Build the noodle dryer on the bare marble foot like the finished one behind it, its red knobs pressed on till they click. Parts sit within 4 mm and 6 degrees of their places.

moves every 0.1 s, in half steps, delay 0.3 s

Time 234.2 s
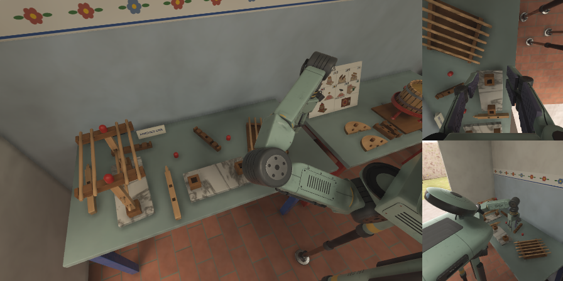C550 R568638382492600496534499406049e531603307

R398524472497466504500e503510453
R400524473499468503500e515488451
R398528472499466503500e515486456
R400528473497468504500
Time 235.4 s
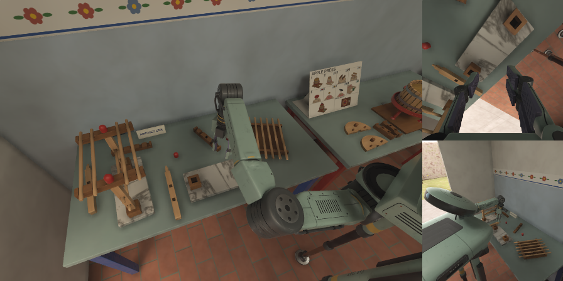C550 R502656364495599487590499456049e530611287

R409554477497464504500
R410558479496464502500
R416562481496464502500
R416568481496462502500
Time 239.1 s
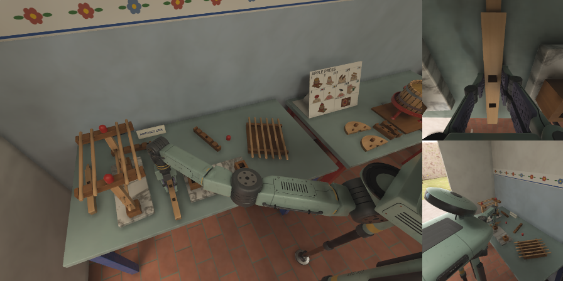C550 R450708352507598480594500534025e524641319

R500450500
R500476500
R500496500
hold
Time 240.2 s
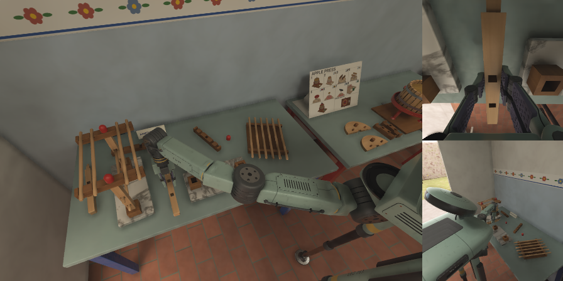C550 R450696352507598480594500534025e524635318

R506474503512488505500
R512448505522476511500
R517430502531468516500
R522428507534462518500
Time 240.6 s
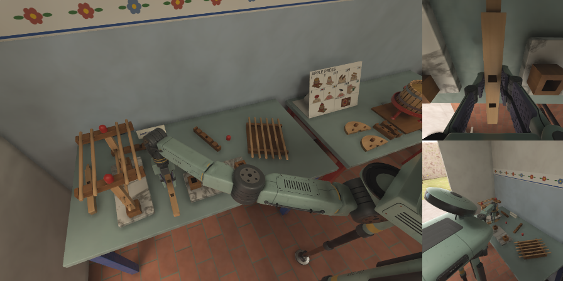C550 R450696352507598481594500535025e523634314

R524428508533460521500
R526428507533460524500
R530432505532460526500
R531438507528460528500e539484407
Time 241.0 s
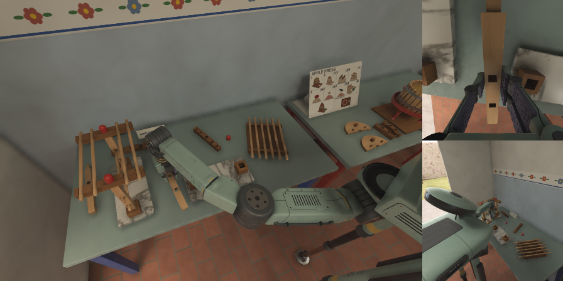C550 R454681353496600504582501557025e526626289

R531446507525462530500
R531452508524460533500
R531458507520460535500
R531462507518462534500
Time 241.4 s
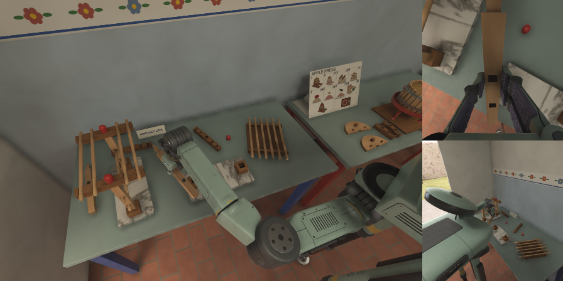C550 R460667354471593521561501579025e534622269

R531466507514462536500
R530474505512460536500
R530482505509460538500e498478514
R529486503507460539500
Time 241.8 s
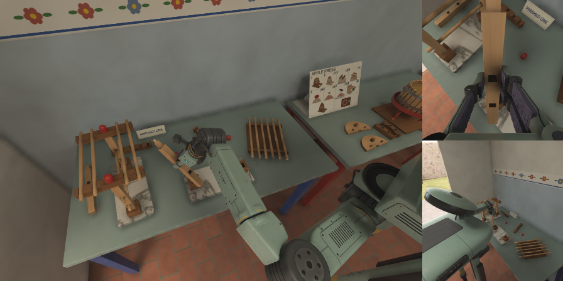C550 R467658356442579521535501594025e541615260

R527492504502460539500
R526498502500458538500
R526504502496458540500
R522510502494460539500
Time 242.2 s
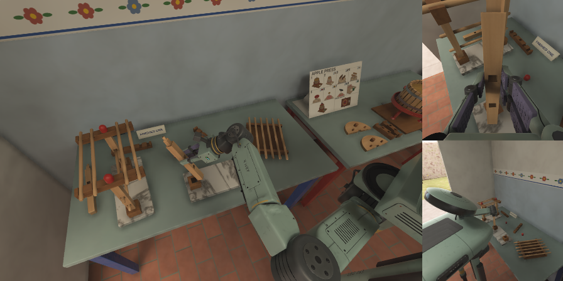C550 R473655356420560508510501599025e540611263

R519514501493464533500
R516514501493470526500e473508586
R509508500495482516500e488498554
hold
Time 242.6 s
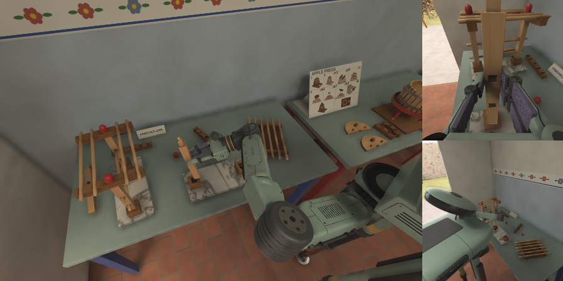C550 R478656357407530479477500597025e531611286

hold
hold
hold
R500506500
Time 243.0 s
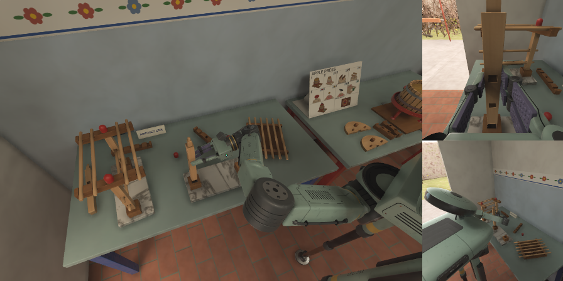C550 R480657357408521468467500594025e529611293

R500510500
R500512500e500496504
R500510500e502488508
R503510501e503486510
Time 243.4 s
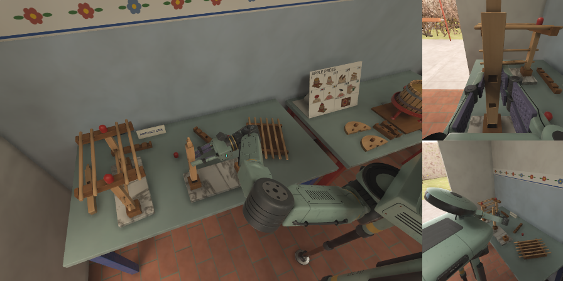C550 R480658357408521468467500594025e529612293

R502512499e503488510
R500512500
R500510500
R500510500
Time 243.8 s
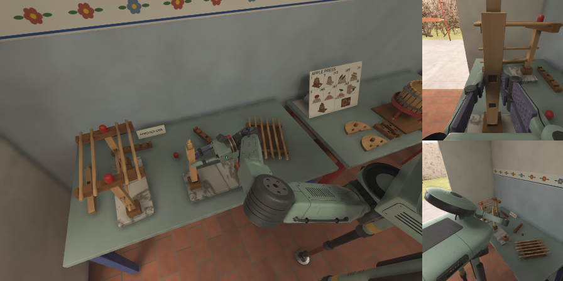C550 R480661357408521468467500594025e529609295

R500510500
R500512500
R500512500
R500512500
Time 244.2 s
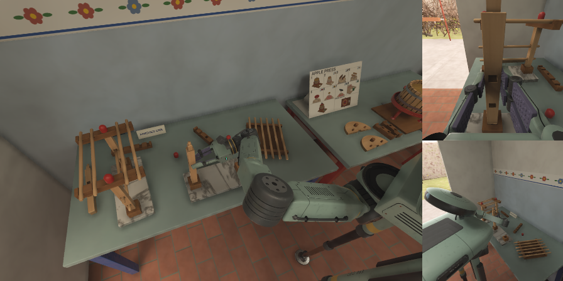C550 R480663357408521468467500594025e529610296

R500510500
R500510500
R500510500
R500512500
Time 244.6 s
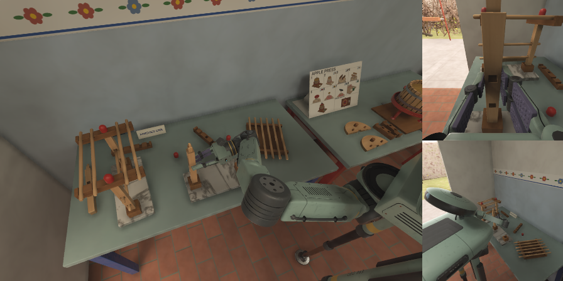C550 R480666357408521468467500594025e528612296

R500512500
R500512500e499496507
R502512499e501488511
R502510499e502488512
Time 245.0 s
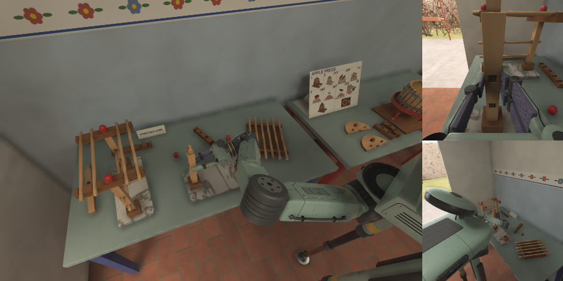C550 R480668357408521468467500594025e528613297

R501510502e502490512
R500510500
R500510500
hold
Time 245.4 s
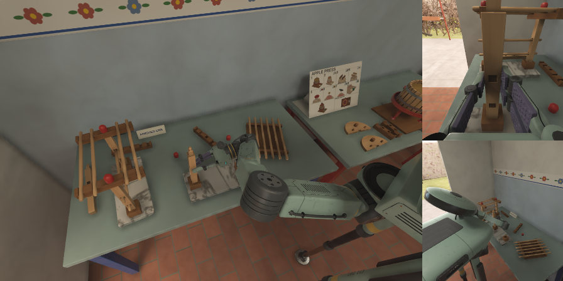C550 R480671357408521468467500594025e528612299

hold
R500500500
hold
hold
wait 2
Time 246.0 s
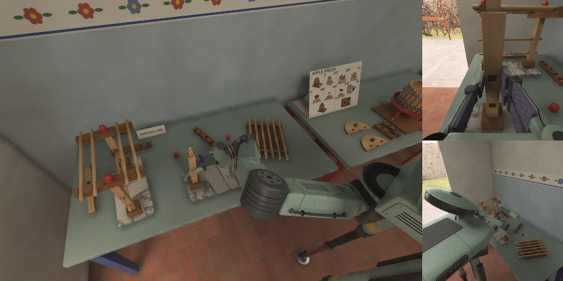C550 R480671357408521468467500594025e528612300

hold
R500500500500500500524
hold
hold
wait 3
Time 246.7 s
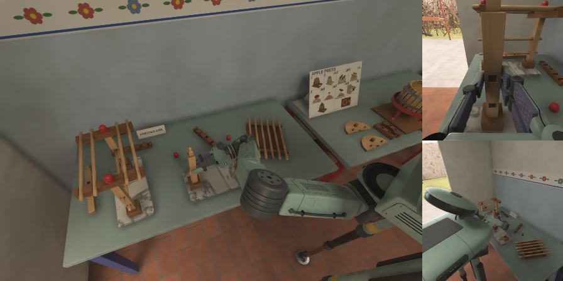C550 R480671357408520468467500594037e528612300

R512494505
R534486514
R554478521
R565474525e508470537
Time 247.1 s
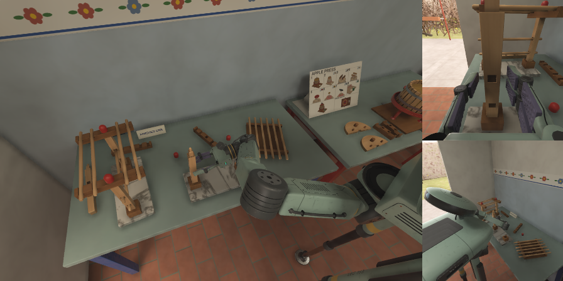C550 R481671357408521468467500594050e528611300

R554472539499502498503e514458553
R529472564501502497500e512474566
R507482582503508489500e506486546
R495492586507522474500
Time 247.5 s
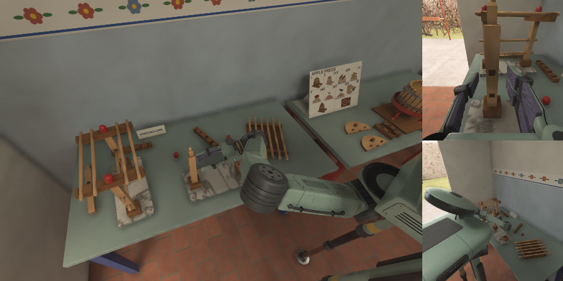C550 R492667361407521468468500595050e530606307

R491500577508532464500
R491504573508536460500e493514452
R490508568506536459500e485536449
R490512568505536457500e481554460
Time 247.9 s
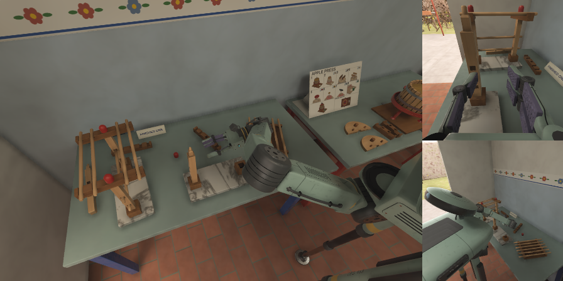C550 R494663378408534479478501598053e531603311

R492516567501536459500e482558473
R492520567498538458500e486548490
R492524567497538459500
R493528569494538458500
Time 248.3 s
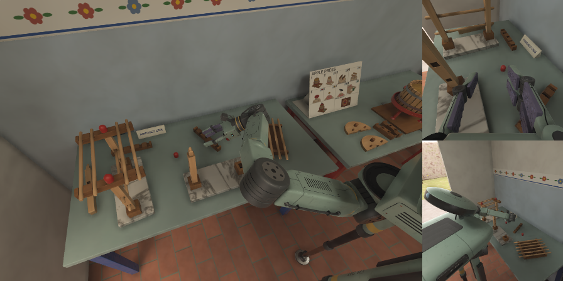C550 R493665392418558500500501600053e528610305

R496534565490536460500
R495540564487536462500
R495546559485536463500
R494552557482536462500
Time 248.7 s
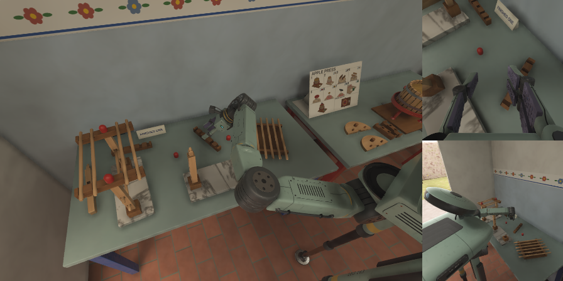C550 R492670406443580516527501596053e525619306

R496560552480536465500
R497564547477536469500
R497564538478532471500
R496558531480528474500
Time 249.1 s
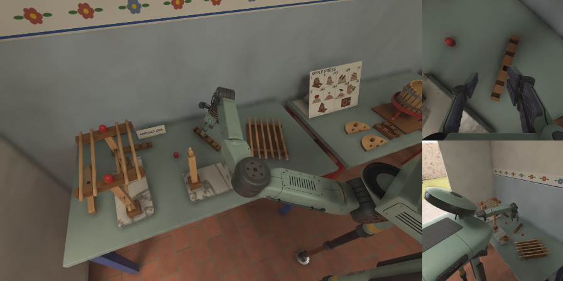C550 R491681421477596515555500584053e526629327

R497542520485520485500
R497518508
R498502501498502501500
hold
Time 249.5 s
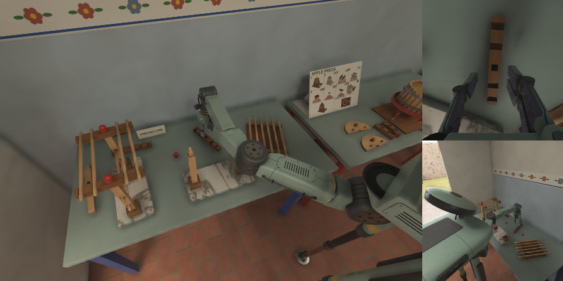C550 R491694429500600502572499569053e533636349

hold
R497522499
R497542499
R500554500
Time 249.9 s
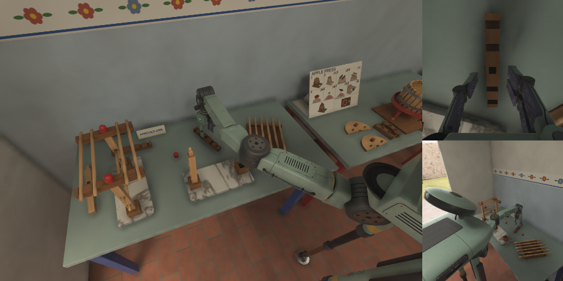C550 R491696429500600500574500567053e534636350

R501550502
R500538500
R500528500
R500512500
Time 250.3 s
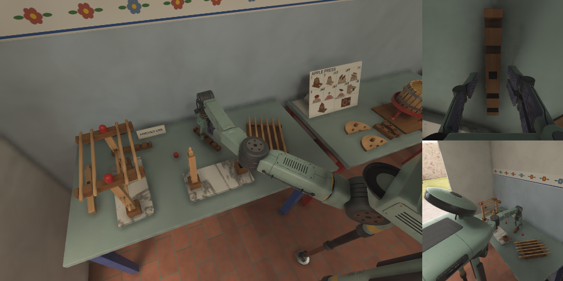C550 R491704429500600500574500567053e534641350

hold
R500500500500498500464
hold
R500500500500500500500
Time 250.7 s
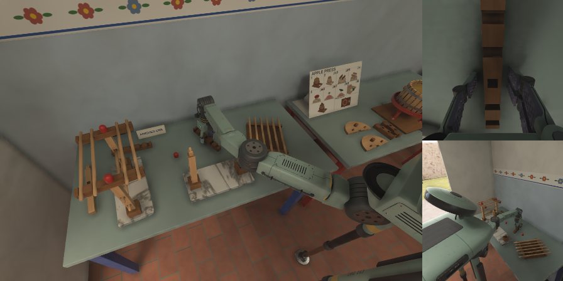C550 R491709429500600500574500567053e534643350

hold
hold
hold
hold
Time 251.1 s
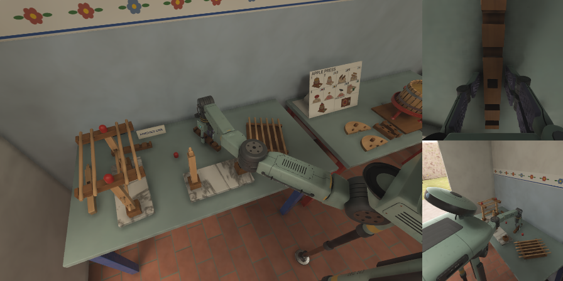C550 R491709429500600500573500568036e534643350

hold
R500496500
R500478500
R500456500
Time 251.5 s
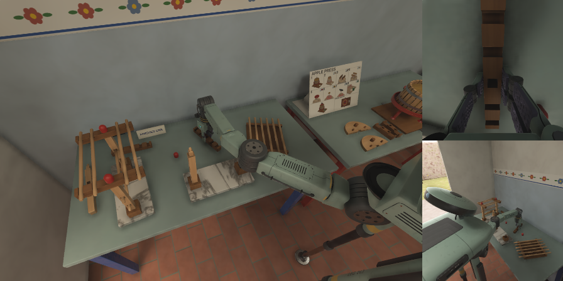C550 R491709429500600500573500568027e534643350

R500442500
R500442500
R500462500
hold
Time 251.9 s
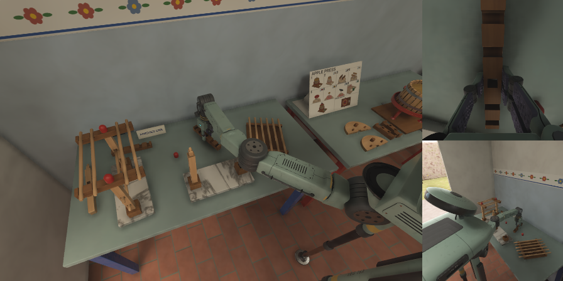C550 R491703429500600500573500568027e534639350

hold
hold
R498466488500504500500
R497430477500506500500
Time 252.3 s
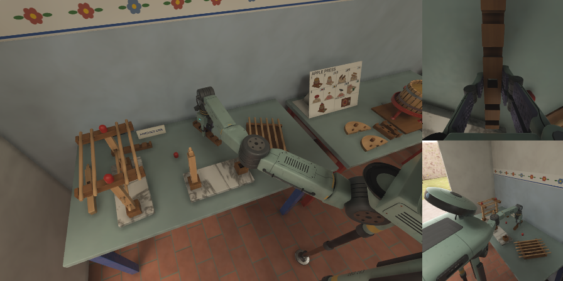C550 R491697429500600500573500568027e534637350

R494406467500508500500
R493400461500510500500
R492400455500510500500
R493404452499510498500
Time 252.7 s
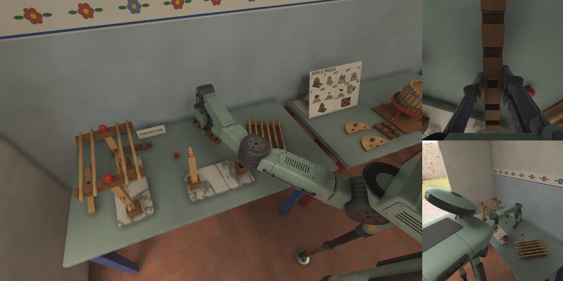C550 R490687426500600500575500566027e532630346

R492406446499510498500
R491408439500512500500
R490412433500512500500
R490418433499512498500
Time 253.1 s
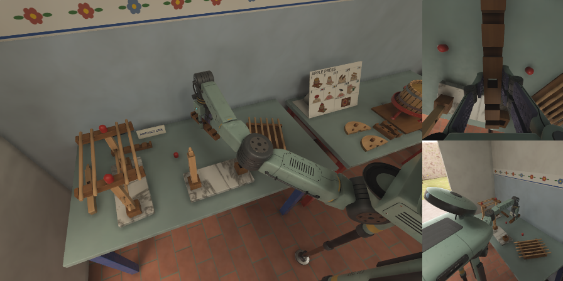C550 R488666417500600500580500560027e530620337

R487420428499512498500
R486426422499512498500
R487434414498514501500
R487438410498514501500
